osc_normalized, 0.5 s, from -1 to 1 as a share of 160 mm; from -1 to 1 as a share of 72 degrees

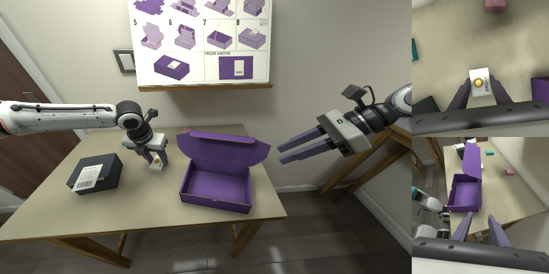R 476 -178 147, 5 66 -75, 98 -17 -9, 45. L 486 261 15, 21 1 -98, 3 -100 0, 51. Base. Camera 154 13 459, 75 12 -65, 15 -99 0

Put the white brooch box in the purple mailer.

[0.000, 0.000, 0.000, 0.000, 0.000, 0.000, 0.30, -0.018, -0.001, 0.176, 0.000, 0.000, 0.000, 0.27, 0.000, 0.000, 0.000]
